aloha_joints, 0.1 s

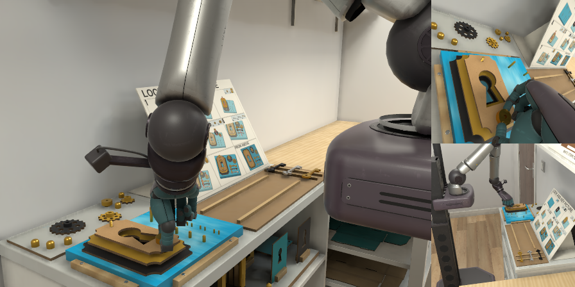R joints -10 52 28 123 85 -57 -17, 407 115 44, -1 0 -100, 69 -73 0, 10, tips 17 29 106, 18 63 107, 6 44 70, -10 40 62, -21 39 57. Torso joints 791. Base. Camera 7 582 346, 53 -82 -22, -84 -55 0
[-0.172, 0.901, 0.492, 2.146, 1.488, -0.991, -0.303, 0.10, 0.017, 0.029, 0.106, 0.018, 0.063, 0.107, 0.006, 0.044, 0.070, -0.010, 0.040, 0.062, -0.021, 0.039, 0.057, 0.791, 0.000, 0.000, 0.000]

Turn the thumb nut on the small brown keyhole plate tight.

[-0.173, 0.901, 0.492, 2.145, 1.489, -0.993, -0.301, 0.06, 0.017, 0.030, 0.104, 0.018, 0.059, 0.105, 0.006, 0.044, 0.068, -0.010, 0.040, 0.060, -0.020, 0.040, 0.054, 0.791, 0.000, 0.000, 0.000]
